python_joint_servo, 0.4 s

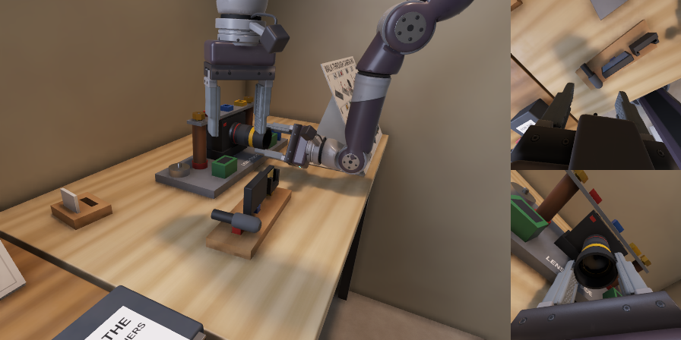R joints -11 112 9 56 16 -87 119, 593 -146 81, 100 -9 0, -5 -50 86, 57. L joints -6 53 24 66 0 36 -41, 540 138 193, 1 0 -100, -74 -67 -1, 66. Torso joints 872. Base. Camera 338 583 331, 32 -86 -40, -93 -37 5
right.servo_j([-0.197, 1.947, 0.161, 0.980, 0.285, -1.523, 2.085])
right.gripper.move(0.057)
left.servo_j([-0.108, 0.931, 0.424, 1.148, -0.005, 0.629, -0.722])
left.gripper.move(0.066)
torso.move(0.872)
base.move(0.000, 0.000, 0.000)

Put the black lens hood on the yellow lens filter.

right.servo_j([-0.184, 1.978, 0.125, 0.922, 0.274, -1.460, 2.069])
right.gripper.move(0.047)
left.servo_j([-0.108, 0.948, 0.414, 1.131, -0.005, 0.642, -0.722])
